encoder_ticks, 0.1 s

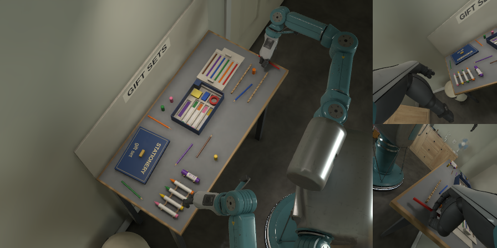R joints 117 99 -103 81 126 -87 -91, 380 -552 29, 0 0 -100, 32 95 0, 0, tips 18 37 106, 19 53 108, 7 44 67. L joints 151 48 -86 113 99 -97 66, 471 188 326, 0 0 -100, -100 0 0, 96, tips 15 12 123, 21 -106 124, 4 -106 125. Torso joints 151. Base. Camera 350 541 1799, 15 -38 -91, -97 -23 -7
3380,3171,877,2965,3480,1054,1015,0,18,37,106,19,53,108,7,44,67,3766,2589,1073,3331,3170,943,2798,96,15,12,123,21,-106,124,4,-106,125,151,0,0,2048

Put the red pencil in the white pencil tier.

3397,3194,905,3028,3453,1129,1188,0,18,41,104,20,50,106,7,44,66,3773,2586,1076,3325,3174,938,2796,96,15,12,123,21,-106,124,4,-106,125,147,0,0,2048
